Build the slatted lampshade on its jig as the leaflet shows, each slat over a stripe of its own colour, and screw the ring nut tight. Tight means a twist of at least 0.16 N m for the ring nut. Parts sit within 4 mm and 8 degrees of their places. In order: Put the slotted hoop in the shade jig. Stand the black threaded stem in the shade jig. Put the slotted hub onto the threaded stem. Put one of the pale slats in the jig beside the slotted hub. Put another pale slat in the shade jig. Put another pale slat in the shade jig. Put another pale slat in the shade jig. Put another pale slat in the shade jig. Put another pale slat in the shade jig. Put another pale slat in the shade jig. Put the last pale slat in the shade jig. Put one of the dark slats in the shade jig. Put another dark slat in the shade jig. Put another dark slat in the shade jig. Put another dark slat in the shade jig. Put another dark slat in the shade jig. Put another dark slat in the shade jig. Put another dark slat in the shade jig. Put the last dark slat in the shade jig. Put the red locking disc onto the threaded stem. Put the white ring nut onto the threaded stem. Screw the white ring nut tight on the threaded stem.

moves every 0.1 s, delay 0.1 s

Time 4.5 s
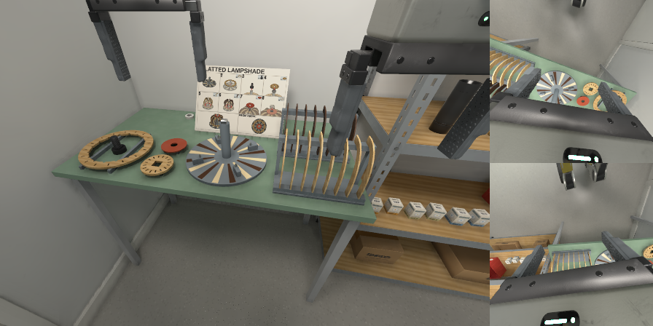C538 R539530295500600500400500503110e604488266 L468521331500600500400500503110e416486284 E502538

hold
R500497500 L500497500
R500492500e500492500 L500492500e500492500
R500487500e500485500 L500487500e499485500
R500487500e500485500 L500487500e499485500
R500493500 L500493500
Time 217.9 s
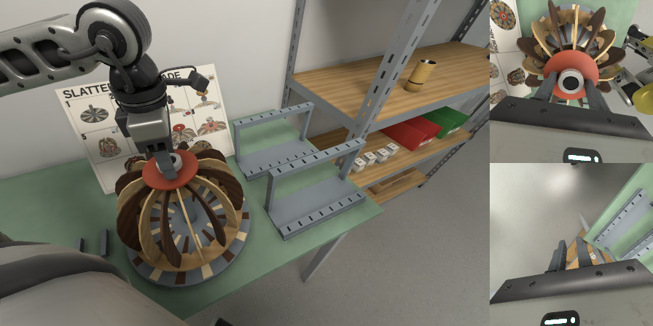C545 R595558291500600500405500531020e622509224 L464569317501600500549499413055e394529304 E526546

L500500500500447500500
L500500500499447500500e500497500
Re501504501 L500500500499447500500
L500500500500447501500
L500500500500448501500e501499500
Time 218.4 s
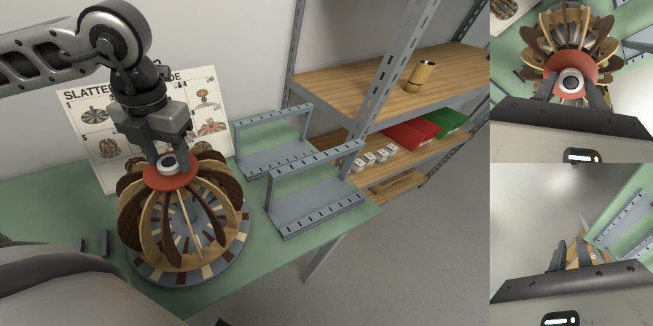C545 R595558291500600500405500531020e622510224 L464569317501600500600499492055e394529305 E526546

L500500500500448500500
L499501500500447500500
L500500500500447500500
L500499500500447500500
L500500500499452500500
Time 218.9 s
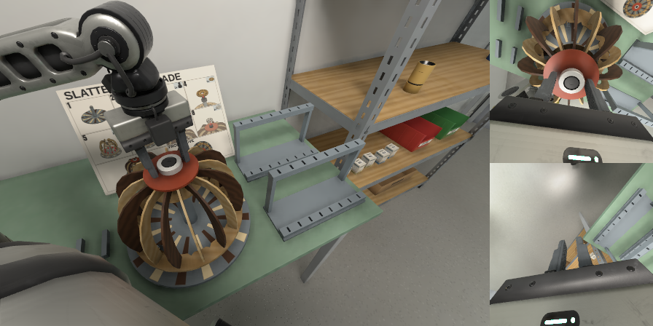C545 R595559291500600500405500531020e622510224 L464570317500600501563499577055e394529304 E526546

L500501500499464500500
L500500500500477500483
hold
L500500500500497500500
L500500500
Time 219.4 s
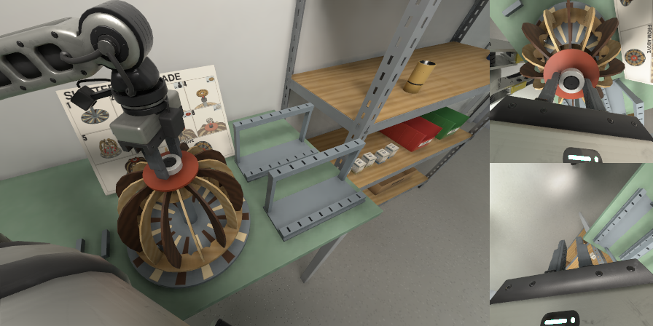C545 R595559291500600500405500531020e622510224 L464570317500600500521500598045e394529304 E526546

hold
hold
L500500500500523500490
Re499500500 L500500500500545500500e499497499
L500500500500554500500
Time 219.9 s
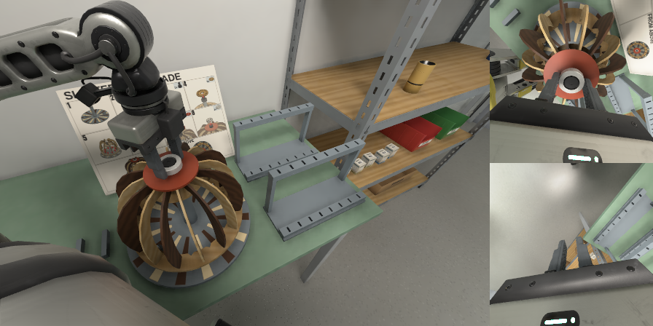C545 R595558291500600500405500531020e622510224 L464569317500600500550500586045e394528305 E526546

L500500500501554499500
L501500500501554499500
L501500500500555499500
L501500500500555499500
L501500500500555499500
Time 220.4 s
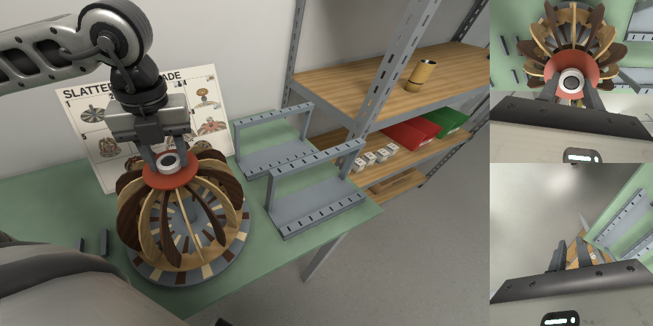C545 R595558291500600500405500531020e622509224 L464569317500600500600500504045e394528305 E526546

L501500500501555499500
L501500500500554499500
L501500500500554499500
L502500500500555499500e499499498
L502500500500555499500
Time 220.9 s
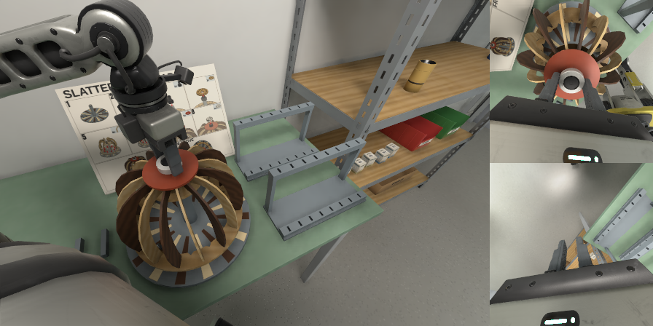C545 R595558291500600500405500531020e622509224 L464569317500600500557500418045e394529305 E526546

L502500500499555499500
L502500499499555499500
L501500499499554499500
L501500499499554499500
L501500499499555499500
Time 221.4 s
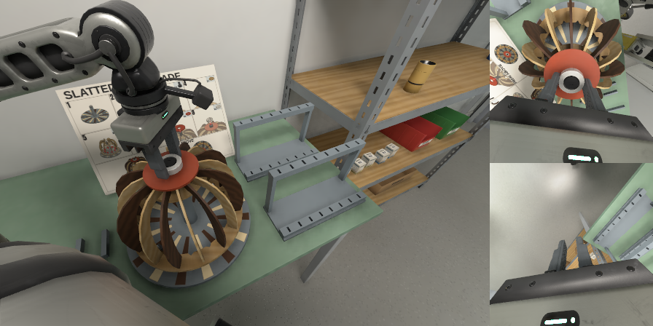C545 R595558291500600500405500531020e622510224 L464570317500600500462500408045e394530305 E526546

Re500500499 L501500499499555499500e499497499
L501500499499555499500
L501500499499555499500
L501500499500555500500
L501500499500554500500
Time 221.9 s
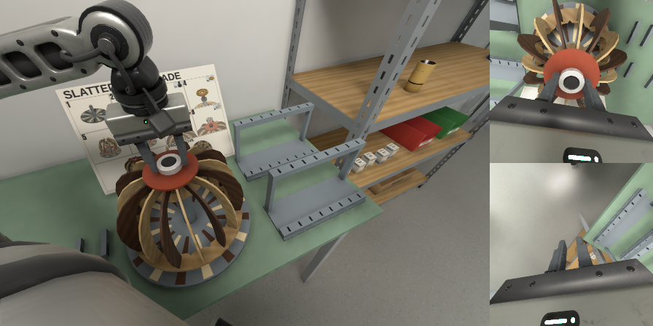C545 R595558291500600500405500531020e622509224 L464570317500600500401500483045e394529305 E526546

L501500499500554500500
L501500499500555500500
L500500499500555500500
L500500499500555500500
L500500499500551500510
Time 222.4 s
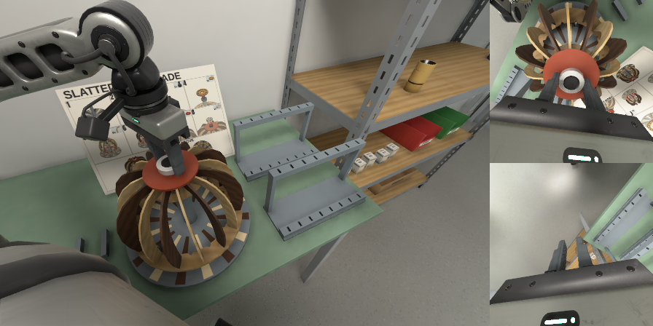C545 R595558291500600500405500531020e622509224 L464570317500600500433500574045e394530305 E526546

L500500499500532500500
L500500500500512500500
hold
L500500500500496500500e499497500
Re501504500 L500500500499478500500e500496500
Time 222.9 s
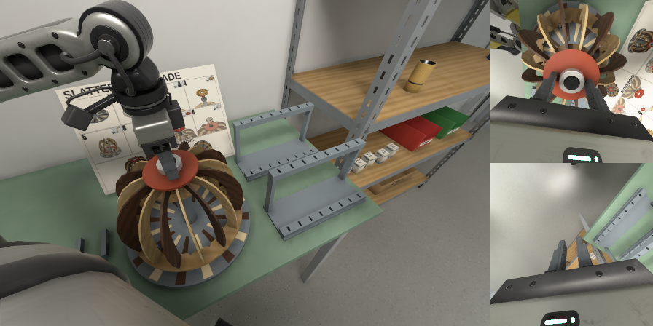C545 R595558291500600500405500531020e622509224 L464570317500600500455500589055e394530305 E526546

L500500500500459500500
L500500500500449500500
L500500500500447500500
L500500500500447500500
L500500500500448500500
